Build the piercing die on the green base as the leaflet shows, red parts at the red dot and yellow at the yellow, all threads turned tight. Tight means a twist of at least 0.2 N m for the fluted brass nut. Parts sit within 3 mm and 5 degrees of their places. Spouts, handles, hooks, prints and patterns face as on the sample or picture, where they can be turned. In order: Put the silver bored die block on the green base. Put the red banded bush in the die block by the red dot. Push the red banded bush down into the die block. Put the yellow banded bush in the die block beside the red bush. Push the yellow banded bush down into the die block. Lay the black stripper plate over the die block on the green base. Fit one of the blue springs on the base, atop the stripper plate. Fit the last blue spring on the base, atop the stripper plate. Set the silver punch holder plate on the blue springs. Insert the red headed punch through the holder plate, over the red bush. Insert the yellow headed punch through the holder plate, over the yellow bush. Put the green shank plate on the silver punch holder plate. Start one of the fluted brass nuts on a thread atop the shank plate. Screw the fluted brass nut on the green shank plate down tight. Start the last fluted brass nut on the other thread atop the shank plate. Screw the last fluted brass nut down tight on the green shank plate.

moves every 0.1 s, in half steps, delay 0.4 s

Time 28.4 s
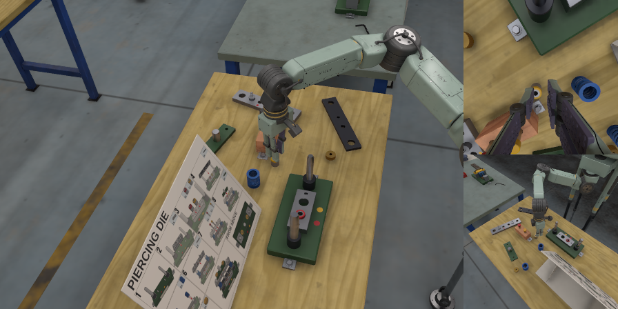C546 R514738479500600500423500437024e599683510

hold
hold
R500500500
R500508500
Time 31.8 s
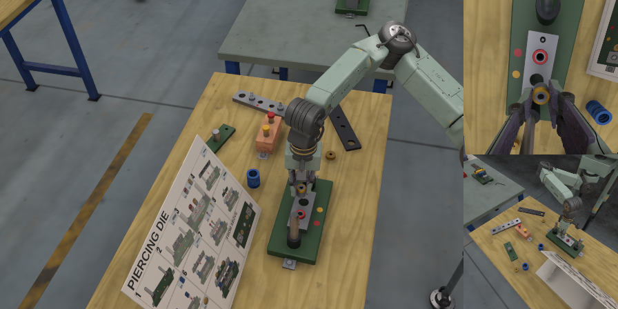C546 R528732438500600500402499519023e591675503

hold
hold
R499508502
R499518502
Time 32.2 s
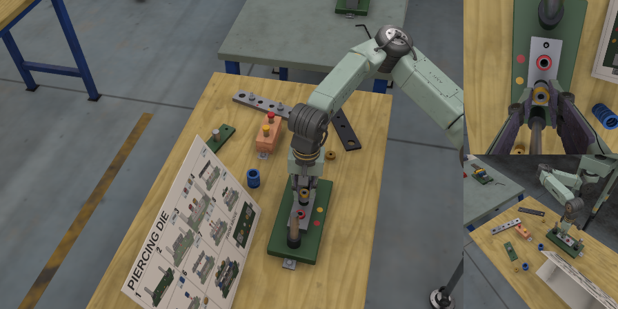C546 R529734436500600500402500522023e590677503

R499522502
R500518500
R500516500
R500516500
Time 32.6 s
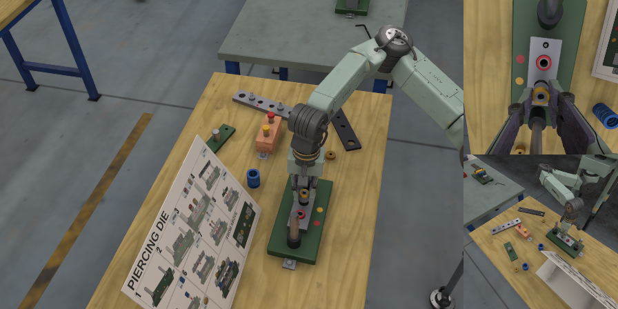C546 R529734436500600500403500522023e590677503

R500522500
R500524500
hold
R499522502
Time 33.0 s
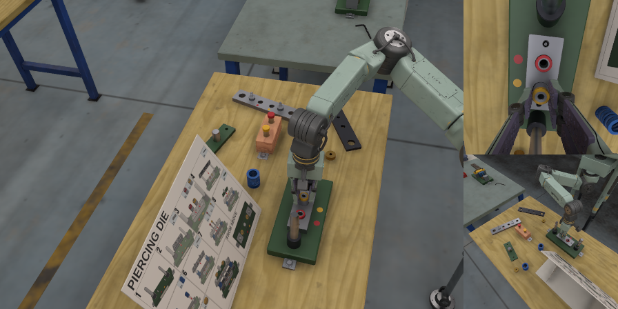C546 R529737436499600500403499522023e589679504

hold
hold
R500510500
R500502500501500498511
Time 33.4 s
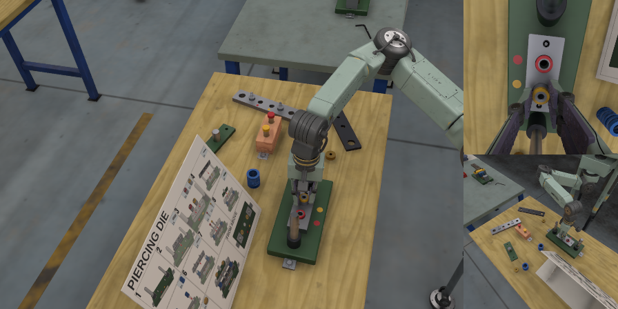C546 R529739436499600500403499522023e589679504

R500500500
R500498500
hold
R500498500
R499488502
R500478500
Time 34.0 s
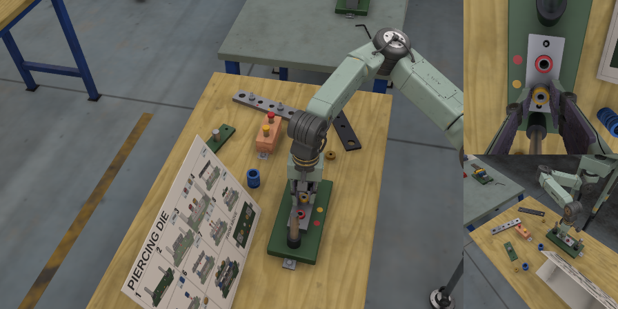C546 R529739436500600500403500522030e589679504

R500474500
R500478500500500500466
hold
R500500500
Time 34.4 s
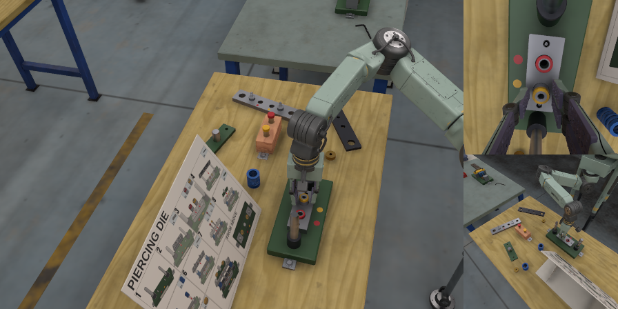C546 R529738436500600500403500522034e589679503

R500508500
R500510500
R500508500
R500508500
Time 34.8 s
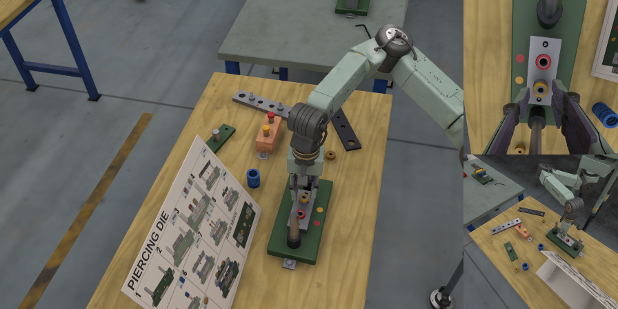C546 R529733436500600500403500522031e590677503

R500512500
R500516500
R500520500
R500526500
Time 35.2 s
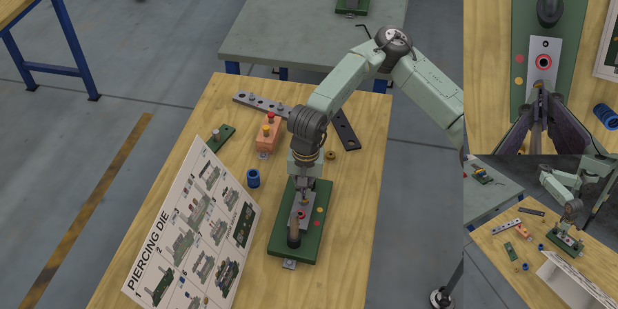C546 R529735436500600500403500523000e590677503

R500534500
R500540500
R500544500
R500544500
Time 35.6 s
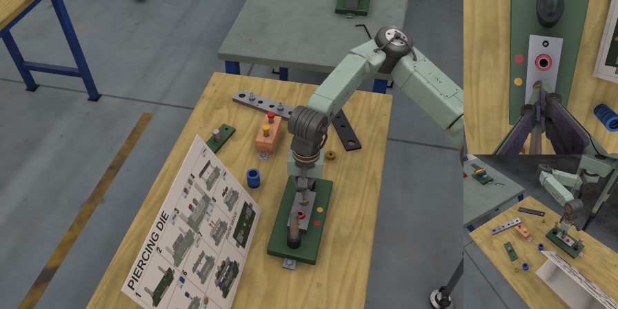C546 R529736436500600500403500522000e589678503

R500540500
R500536500
hold
hold
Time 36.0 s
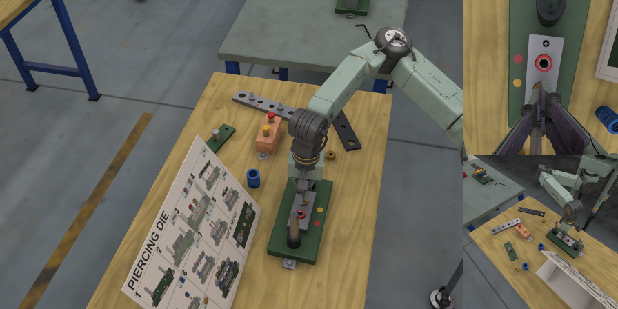C546 R529738436500600500403500523000e589679504

R500514500500500500510
R503494499500498500508
R519472497
R541452501500498500500
R569450517500494500500
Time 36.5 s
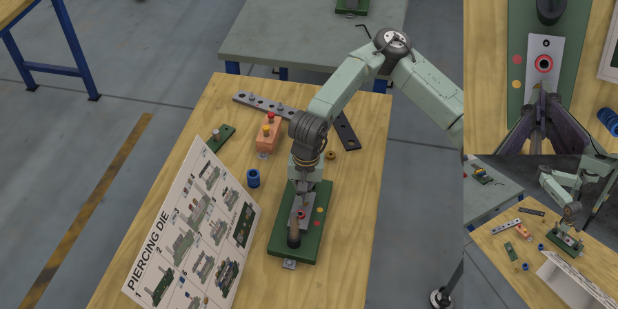C546 R529739436500600500403500523000e589680504

R586462538500490500500
R587478565501488498500
R578490585501486498500
R563502600499486497500
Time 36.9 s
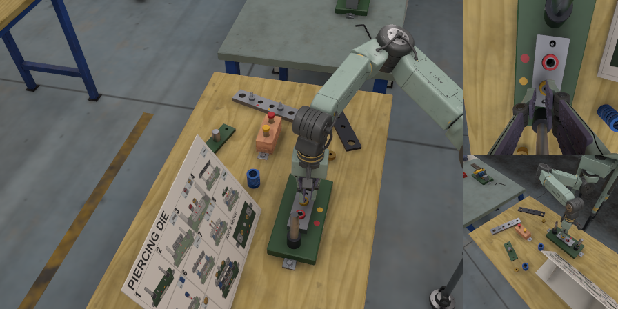C546 R533734436500600500402499521014e592677505

R550510605499486497500
R540514612501486498500
R533518613501486498500e600524516
R528522615501486498500e596506505
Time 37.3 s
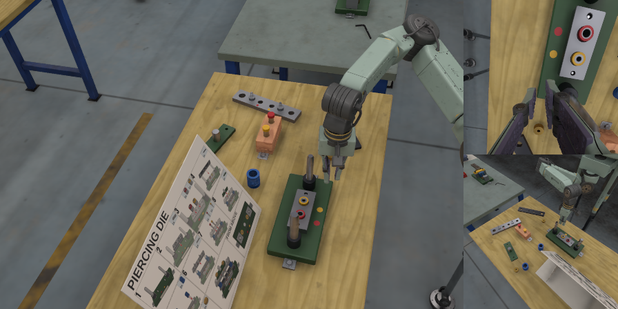C546 R550728448499600501401499513014e611677514

R523524615500488500540
R522526614502488501540
R519528616502486501540
R515530614503486499540
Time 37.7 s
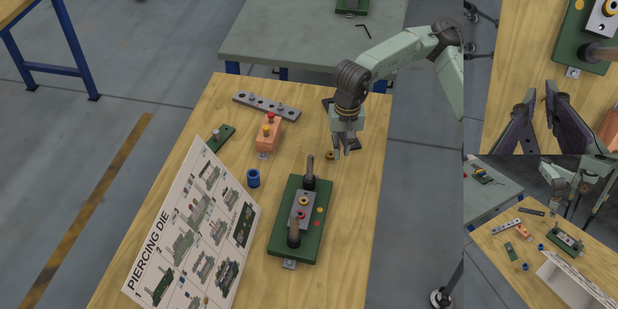C546 R559731470500600500400500503014e633685520

R518534613501486498540
R518538602502488501500
R518542593502490501500
R515538566502492501500
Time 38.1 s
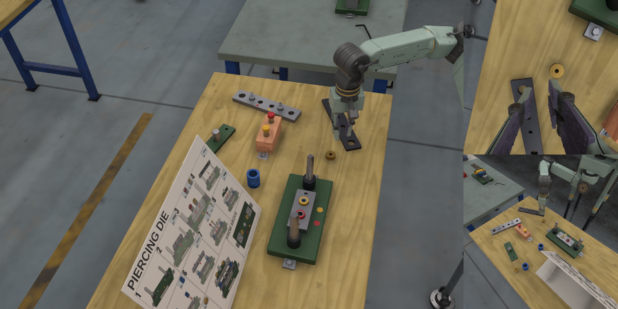C546 R563736494499600500400499494027e649690520

R510532537
R504518515
hold
hold
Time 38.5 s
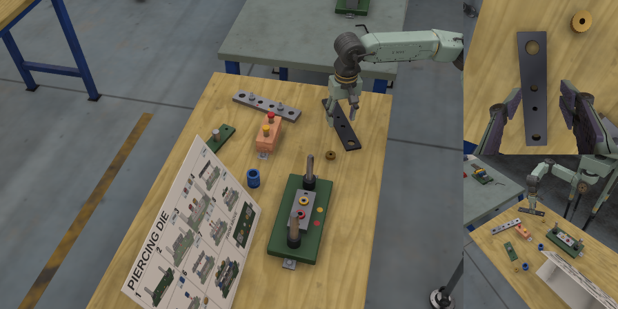C546 R567744515499600499401499485063e657697520

hold
hold
R499510497
R499520497501500498460
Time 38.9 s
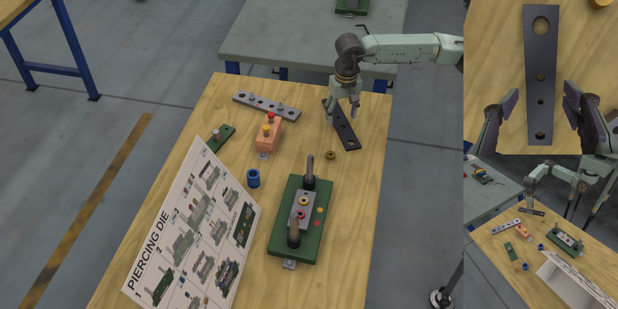C546 R569748520499600500401499483067e658700519

R501524498499500497460
R501518498498500499460
R500510500500500500460
R500504500500500500460
R500502500500500500490
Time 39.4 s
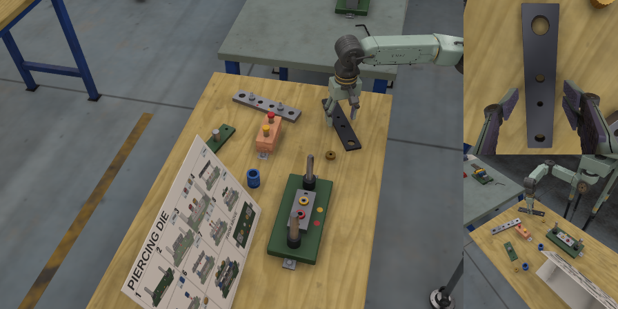C546 R568750520500600500401500483065e658700519

R500502500500500500490
R500502500500500500490
hold
hold
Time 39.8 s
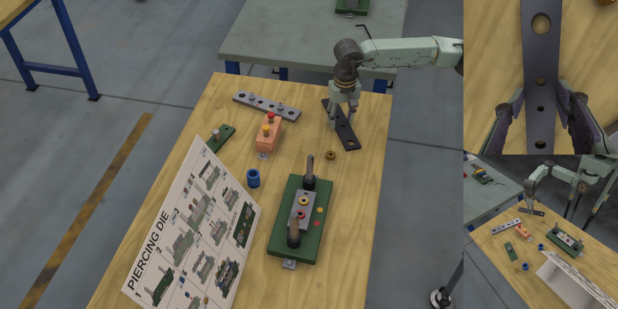C546 R568752520500600500401500483048e658701519

R499486497
R497468492500502500500
R492442474500504500500
R484424452502508501500e481438498
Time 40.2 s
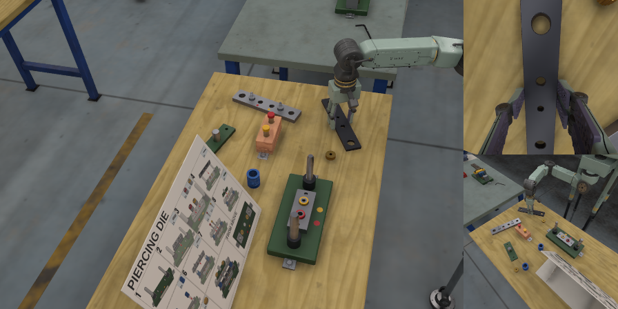C546 R568752520500600500401500483047e658701519

R477424433502512501500e472418494
R474430421500514500500e467426494
R471436413500514500500e459442495
R472440411500516500500e454452495
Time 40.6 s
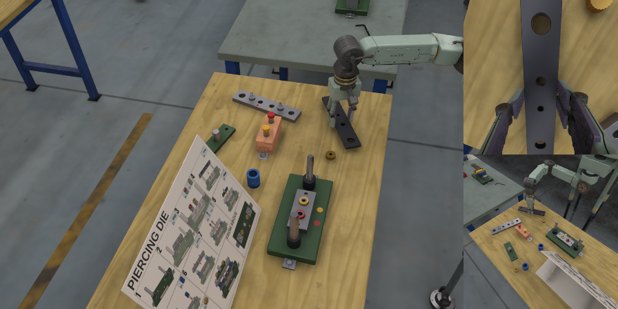C546 R568747517500600499401500485047e657699520

R470442410500516500500e448456494
R470444410500516500500e445452491
R470448406498516499500e438464492
R468450403497516501500
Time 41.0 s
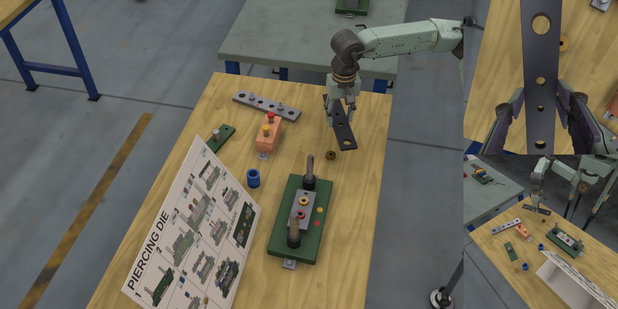C546 R563733502500600500400500494047e650684519

R468452405499516502500
R468452405500516500500
R468454403500516500500e424464475
R467458402499514502500e413488479
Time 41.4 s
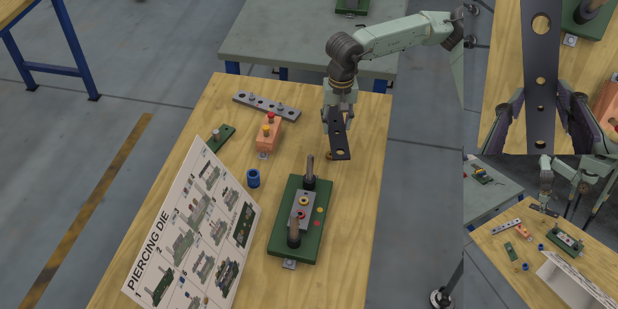C546 R556723483501600500400501506047e639675517

R467464400499514502500e407494474
R467470402500516500500e414484466
R470478406500514500500e413492464
R474484416500512500500e423498466
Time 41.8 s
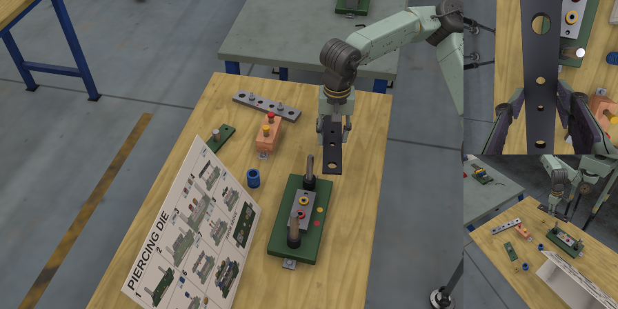C546 R550714464500600500402500518047e624667512

R481496439497508501500e446500474
R487502461e471496483
R494502484
hold
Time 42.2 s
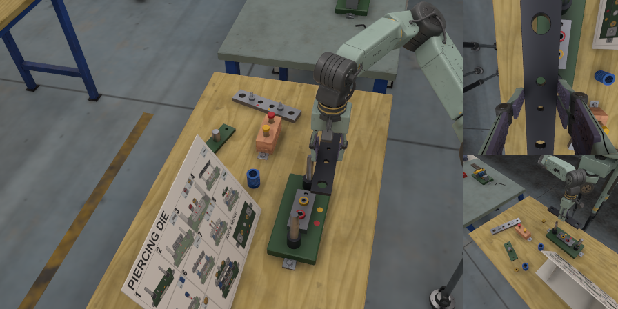C546 R543708443500600500404500529047e606665506

hold
hold
R486496496
R468498493
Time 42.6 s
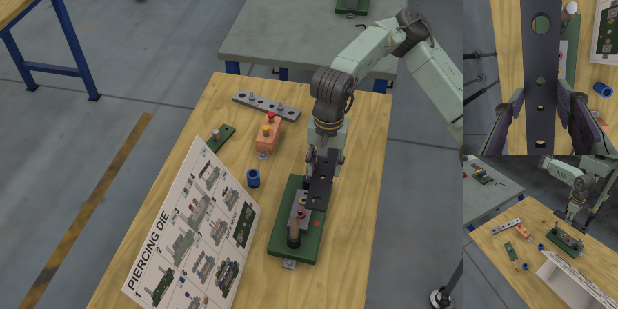C546 R540709434500600499405500532047e597665502

R451504487
R447508486502500501500
R455514487
R470518493
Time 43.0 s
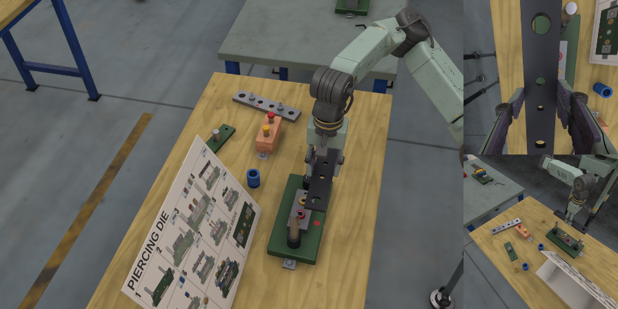C546 R539709434500600499405500532047e597665502

R488516497
R497514501
R501514498
R500520500
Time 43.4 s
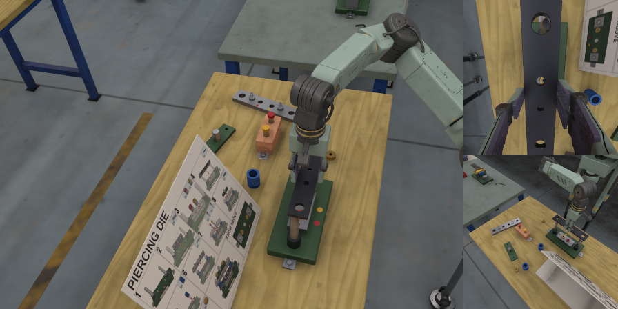C546 R529711431500600500405500532047e589665497

R500536500
R502552501
R502560501
R502562501
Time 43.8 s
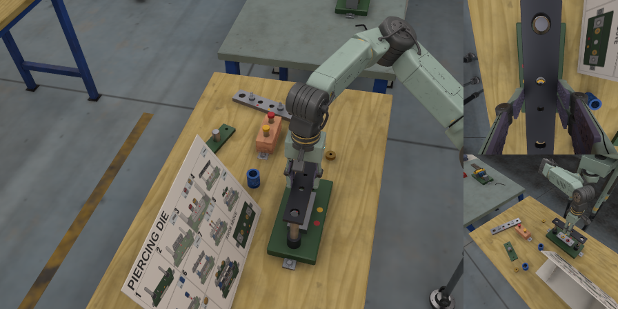C546 R527716431500600500405500532047e588667497

R502552501
R502538501
R502522501
R502514501
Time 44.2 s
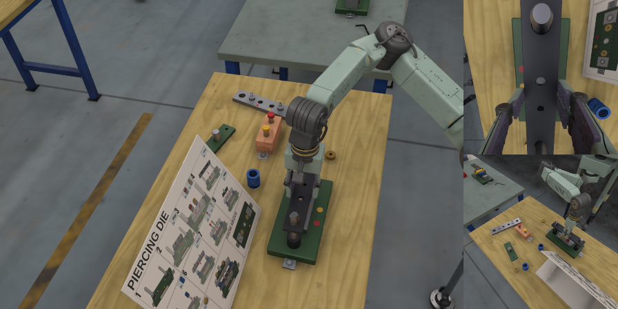C546 R527726431499600500405500532047e587672499

hold
hold
R502502501500500500510
hold
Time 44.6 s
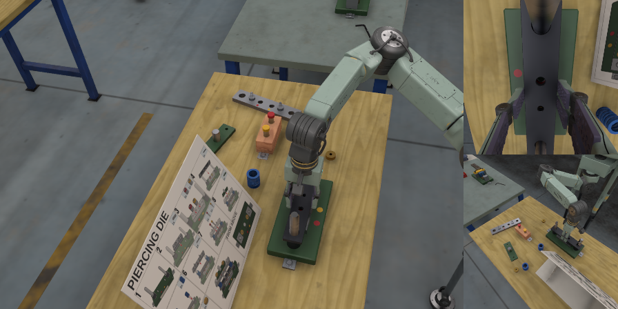C546 R527736431499600500405500532047e586676500

hold
hold
R500498500
R498486499
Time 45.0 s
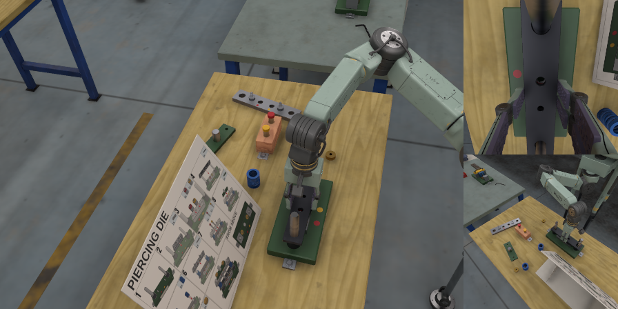C546 R527737431500600500405500532048e586676500

R497470503500504500500
R485460515500516500500
R472456534500532500500
R466464557500552500500e513494506
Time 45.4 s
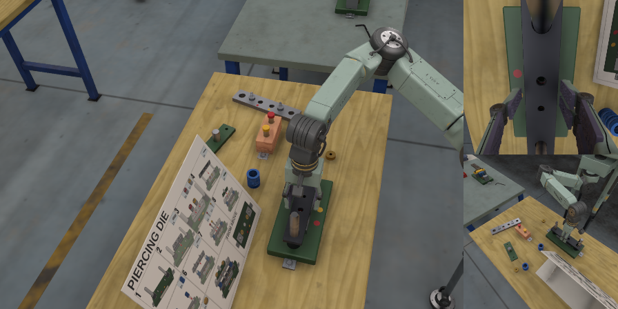C546 R527737431500600500405500532058e586677500

R467476575501568498500e517510516
R470490587501574498500e522510520
R469500589500576500500
R463510584502574501500
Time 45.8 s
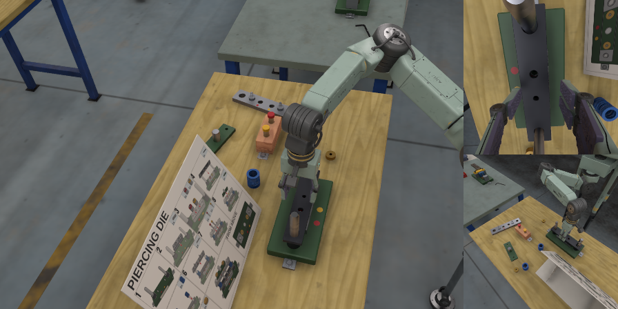C546 R524730434500600500409500542058e587673500

R454518578502574501500
R442526562502574501500
R433532543502572501500
R431538522502566501500
